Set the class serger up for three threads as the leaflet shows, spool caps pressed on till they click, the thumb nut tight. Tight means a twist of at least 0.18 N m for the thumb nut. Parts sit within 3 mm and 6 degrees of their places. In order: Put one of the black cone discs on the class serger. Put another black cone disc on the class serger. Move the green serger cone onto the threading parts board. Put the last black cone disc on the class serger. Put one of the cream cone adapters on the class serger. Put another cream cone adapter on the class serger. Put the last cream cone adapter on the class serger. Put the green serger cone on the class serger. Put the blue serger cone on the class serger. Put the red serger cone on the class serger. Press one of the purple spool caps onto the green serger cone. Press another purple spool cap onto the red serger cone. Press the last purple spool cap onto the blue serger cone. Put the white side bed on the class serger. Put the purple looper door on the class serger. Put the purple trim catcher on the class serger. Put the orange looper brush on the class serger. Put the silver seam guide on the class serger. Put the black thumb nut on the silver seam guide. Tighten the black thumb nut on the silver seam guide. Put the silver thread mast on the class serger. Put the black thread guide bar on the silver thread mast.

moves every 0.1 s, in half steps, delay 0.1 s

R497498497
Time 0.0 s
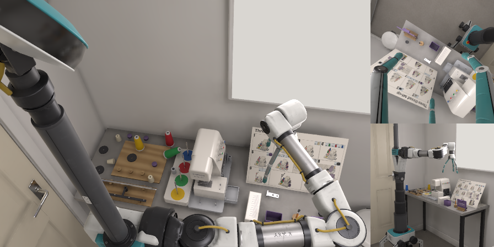C550 R562784429500600500403500522175t500404700i583548700m417548700e580730341

R487496500t500506500i495497500m505497500
R472496503t500512500i490494500m510494500
R460496508t500512500i490494500m510494500
R454498509t500511500i491495500m509495500
R464498507t500511500i490495500m510495500
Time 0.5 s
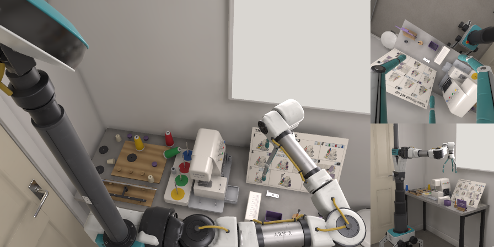C550 R559784430500600500403500522156t500416700i573542700m427542700e580730343

R477498502t500511500i491495500m509495500
Rt500511500i491495500m509495500
Rt500511500i491494500m509494500
Rt500511500i491494500m509494500
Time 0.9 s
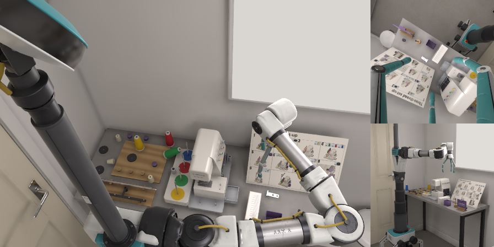C550 R555784431500600500403500522129t500430700i562536700m438536700e580730345

Rt500511500i490494500m510494500
Rt500511500i490495500m510495500
Rt500511500i490495500m510495500
R495496496t500512500i490494500m510494500
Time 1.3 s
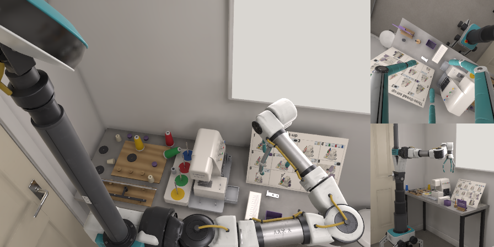C550 R555784431500600500403500522099t500445700i549528700m451528700e580730345

R493494497t500512500i490494500m510494500
Rt500505500i490494500m510494500
Rt500505500i496497500m504497500
Rt500501500i499500500m501500500
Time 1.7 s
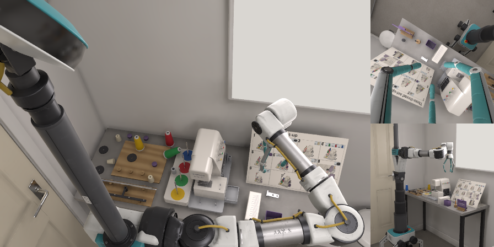C550 R555784431500600500403500522070t500459700i536521700m464521700e580730345

Rt500510498i490494498m510494498
Rt500502500i497499500m503499500
Rt500507499i491495499m509495499
R498496499t500497501i504502501m496502501
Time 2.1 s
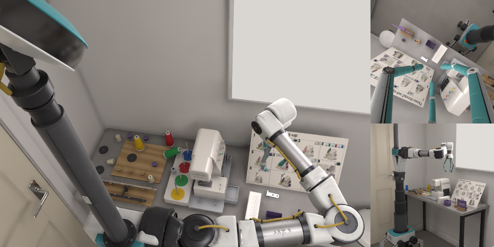C550 R555783431500600500403500522054t500466699i529517699m471517699e580730345

Re500508497
Re501518498
R497496497e500528500
Re500532503
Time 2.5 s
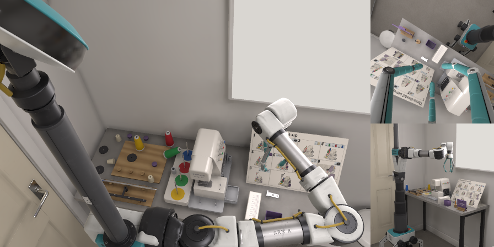C550 R555783431500600500403500522061t500463700i532518700m468518700e580731345

Re499532504
Re499534504
Re499536507
Re501540508
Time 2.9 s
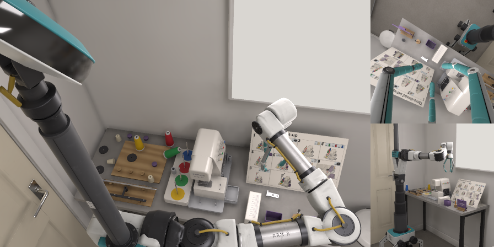C550 R555783431500600500403500522061t500463700i532519700m468519700e580736346

Re499540507
R496498499e499536507
Re501528506
hold
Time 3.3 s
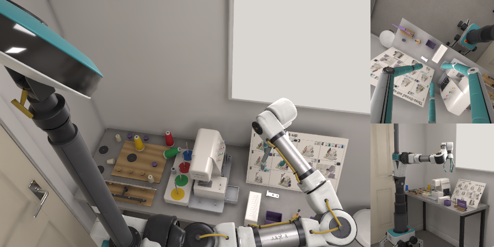C550 R555783431500600500403500522061t500463700i532519700m468519700e580742348

hold
R497498497
hold
hold
B500503501
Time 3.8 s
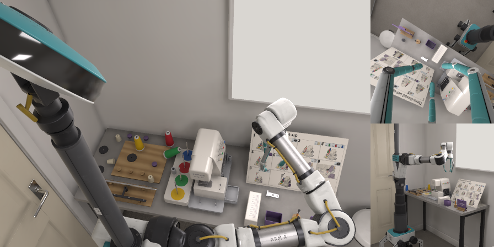C550 R555783431500600500403500522061t500463700i532519700m468519700e580744349

B502512505
B504525510
B506539516
B507550520
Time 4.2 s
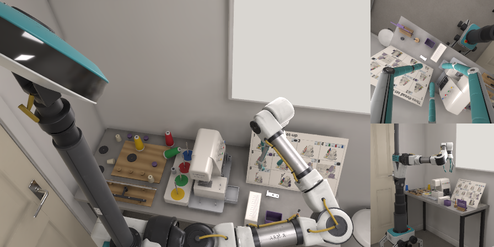C550 R551784434499600500402499521061t500463700i532519700m468519700e575744354

B508558523
B509562525
B509563527
B509561526
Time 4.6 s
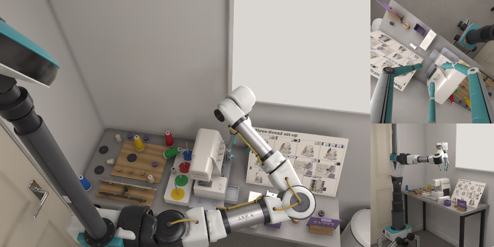C550 R520783450500600500401500514061t500463700i532519700m468519700e552743372

B508557524
B507550521
B506540517
B505528512
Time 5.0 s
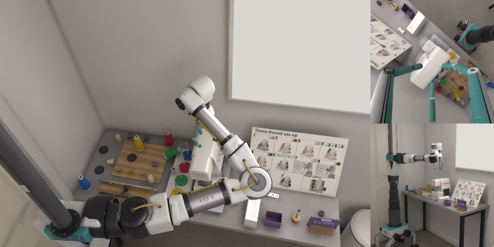C550 R489783464500600500400500507061t500463700i532519700m468519700e527744387

B502515507
hold
hold
hold
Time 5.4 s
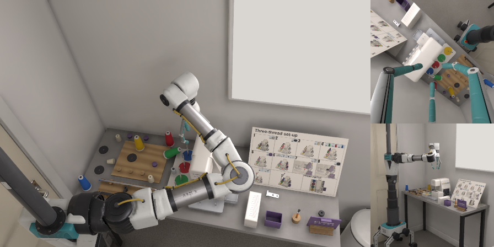C550 R478783469500600500400500505061t500463700i532519700m468519700e519744392

hold
hold
hold
hold
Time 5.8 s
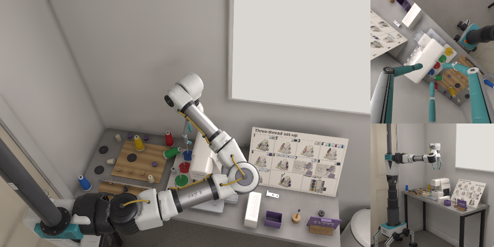C550 R481784468499600500400499505061t500463700i532519700m468519700e519744392

hold
hold
hold
R480496509
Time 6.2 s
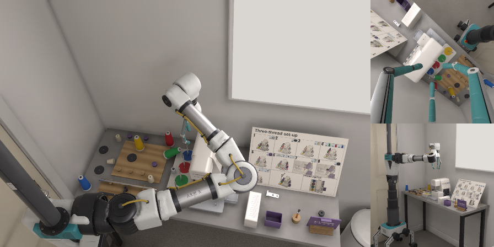C550 R480783468500600500400500505061t500463700i532519700m468519700e519744393

R460496524
R429506543
R405520557
R386538565
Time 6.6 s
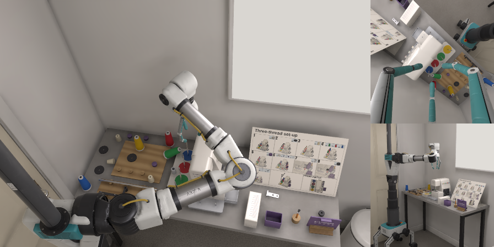C550 R475783472500600500400500505061t500463700i532519700m468519700e517744398

R376552567
R375568566e451522592
R377580560500502500500e448526586
R382590554502504501500e447532578
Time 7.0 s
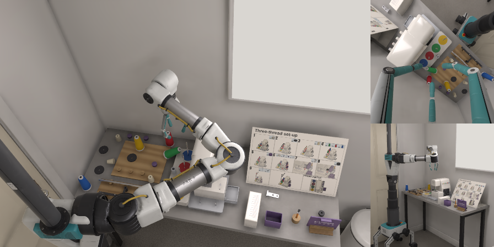C550 R456792483500600499400500505061t500463700i532519700m468519700e509746415

R384600548502506501500e448540571
R389606541503508500500
R392610538503508500500
R394612535503508500500
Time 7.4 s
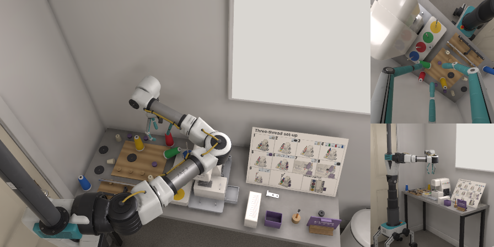C550 R437808492500600499400500508061t500463700i532519700m468519700e500752428

R397616532502510501500
R396618529502510501500
R396618529502510501500
R395616528503510500500
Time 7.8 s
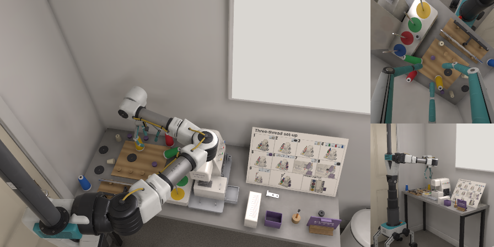C550 R420827498500600499401500514061t500463700i532519700m468519700e488761438

R394614530503510500500e416560543
R394614532503508500500e410556541
R398614533503508500500e407556535
R411614531502506501500e413556528
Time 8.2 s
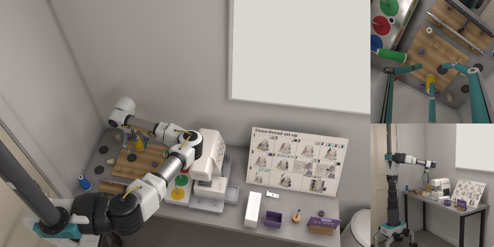C550 R403847503500600499402501519061t500463700i532519700m468519700e474771447

R430610523502506501500
R457592514
R479570506
R492542501
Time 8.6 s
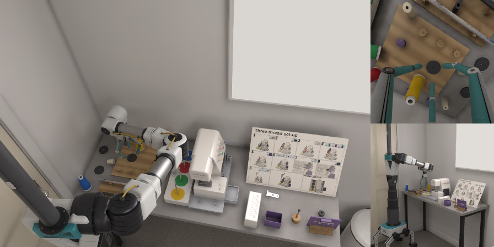C550 R390865508500600499403501522061t500463700i532519700m468519700e460780450

hold
hold
hold
hold
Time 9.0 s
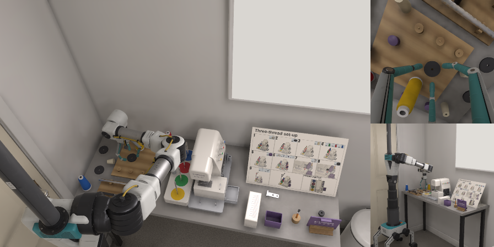C550 R389871508500600499403500522061t500463700i532519700m468519700e459783450

R498510499501502498500
R499524502
R499534502
R498534499
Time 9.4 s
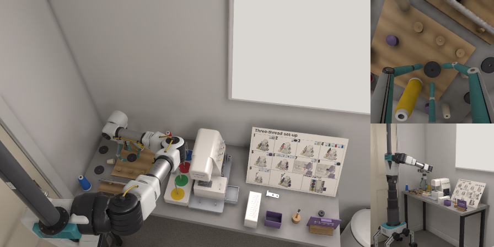C550 R390873509500600500403501523061t500463700i532519700m468519700e458784450

R498524499502500501500
hold
hold
Ri499501500
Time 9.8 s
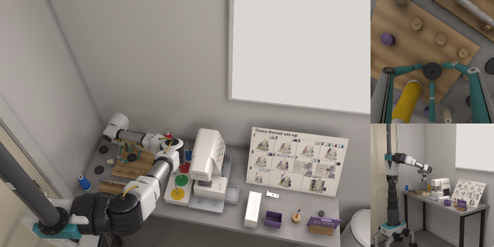C550 R389876509500600500403500523061t500463700i533518699m468518700e457786449

Rt500499500
hold
R500502497t500505500i495499500m504498500
R500498497
R500496497
Rt500505500i496498500m505498500
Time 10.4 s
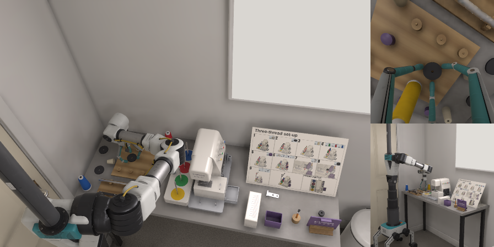C550 R389876509500600500403500523056t500467700i530518699m470517700e458786449

Rt500505500i496497500m505498500
Rt500505500i496497500m505497500
Rt500501500i500499500m504497500
Rt500501500i499499500m501499500
Rt500507498i493495498m507496498
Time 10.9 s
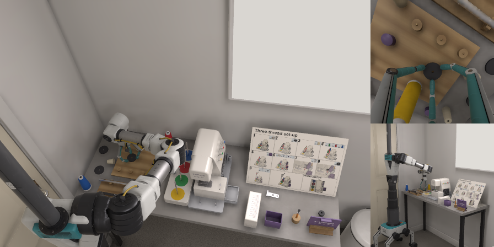C550 R390876509500600500403500523047t500471700i527516700m475515700e458786449

Rt500509498i490494498m509495498
Ri490494498m509495498
Rt500506499i491495498m508495498
Rt500508498i490494497m509494497
Rt500509498i488493497m511494497
Rt500510497i487492496m512493496
Rt500511497i485491496m514492496
R498498499t500512497i484491495m515491495
R500488497
R503474493500502500500
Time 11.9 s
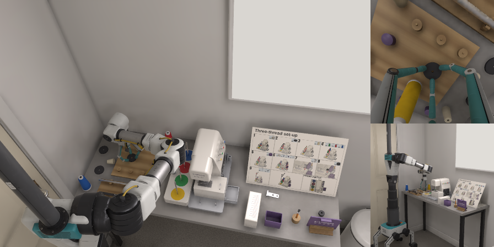C550 R390876509500600500403500523039t500475699i524514699m478513699e458786449

R519458480500508500500
R536446465500514500500
R563432448500524500500
R580422436498530499500e601466458
